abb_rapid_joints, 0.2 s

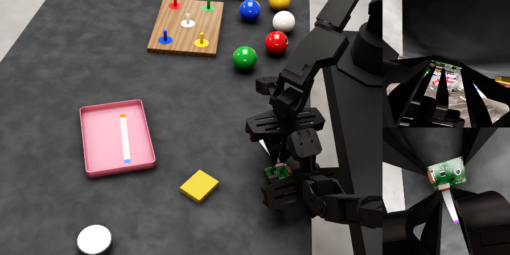R joints 53 23 106 -1 48 122, 314 -139 19, 4 3 -100, 93 37 5, 12. L joints 66 41 96 -9 -13 9, 306 -96 15, 31 -77 -55, 92 38 -2, 49. Camera 436 580 779, 5 -72 -69, -100 -8 1
T_ROB_R: MoveAbsJ [52.9,23.4,105.8,-1.0,47.9,122.0], vmax, fine, tool0;
T_ROB_R: g_MoveTo 11.9;
T_ROB_L: MoveAbsJ [65.8,41.2,95.6,-9.4,-13.2,9.1], vmax, fine, tool0;
T_ROB_L: g_MoveTo 49.3;

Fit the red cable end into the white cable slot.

T_ROB_R: g_MoveTo 27.9;
T_ROB_L: MoveAbsJ [65.8,41.2,95.6,-9.3,-13.3,9.1], vmax, fine, tool0;
T_ROB_L: g_MoveTo 61.5;
